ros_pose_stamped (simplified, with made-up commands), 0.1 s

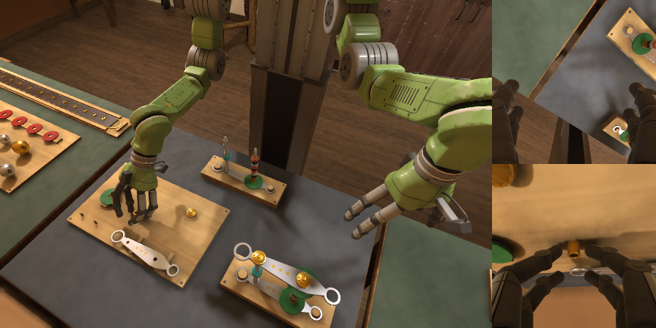R 583 -165 897, 57 -5 -82, 9 100 0, 26, tips 18 -21 147, 18 21 146, -18 21 147, -18 -21 147. L 422 394 1081, 0 0 -100, 59 -81 0, 126, tips 18 74 147, 18 -74 147, -18 -74 147, -18 74 147. Base. Camera 768 258 1540, -57 -28 -77, -45 89 1
right_pose: {position: {x: 0.5831, y: -0.1652, z: 0.8970}, orientation: {x: 0.044, y: 0.952, z: -0.013, w: 0.302}}
right_gripper: {position: 0.0262}
right_thumb: {thumb_x: 0.0183, thumb_y: -0.0211, thumb_z: 0.1470}
right_index: {index_x: 0.0184, index_y: 0.0211, index_z: 0.1465}
right_middle: {middle_x: -0.0184, middle_y: 0.0208, middle_z: 0.1469}
right_ring: {ring_x: -0.0184, ring_y: -0.0210, ring_z: 0.1467}
left_pose: {position: {x: 0.4218, y: 0.3944, z: 1.0810}, orientation: {x: 0.951, y: 0.310, z: -0.001, w: 0.000}}
left_gripper: {position: 0.1261}
left_thumb: {thumb_x: 0.0184, thumb_y: 0.0740, thumb_z: 0.1466}
left_index: {index_x: 0.0184, index_y: -0.0741, index_z: 0.1465}
left_middle: {middle_x: -0.0184, middle_y: -0.0741, middle_z: 0.1465}
left_ring: {ring_x: -0.0184, ring_y: 0.0741, ring_z: 0.1465}
base: {forward: 0.0000, left: 0.0000, turn_left: 0.000}

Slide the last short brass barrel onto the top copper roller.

right_pose: {position: {x: 0.5828, y: -0.1652, z: 0.8971}, orientation: {x: 0.044, y: 0.952, z: -0.013, w: 0.302}}
right_gripper: {position: 0.0200}
right_thumb: {thumb_x: 0.0183, thumb_y: -0.0161, thumb_z: 0.1470}
right_index: {index_x: 0.0184, index_y: 0.0176, index_z: 0.1464}
right_middle: {middle_x: -0.0184, middle_y: 0.0163, middle_z: 0.1469}
right_ring: {ring_x: -0.0184, ring_y: -0.0170, ring_z: 0.1467}
left_pose: {position: {x: 0.4217, y: 0.3947, z: 1.0809}, orientation: {x: 0.951, y: 0.310, z: -0.001, w: 0.000}}
